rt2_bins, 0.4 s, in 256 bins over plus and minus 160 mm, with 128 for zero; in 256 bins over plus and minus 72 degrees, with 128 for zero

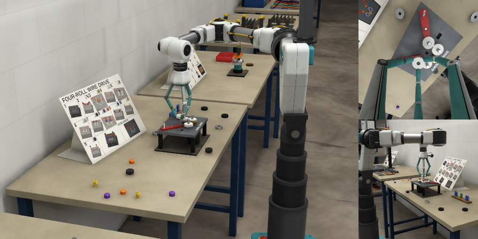R 470 -147 145, 0 0 -100, -99 15 0, 31, tips 0 -21 199, 19 12 199, -19 11 199. Base. Camera 264 1995 927, 9 -93 -35, -100 -10 -1

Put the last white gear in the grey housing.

0 129 128 126 128 128 128 231 128 128 128 128 128 128 128 128 128 128 128 128
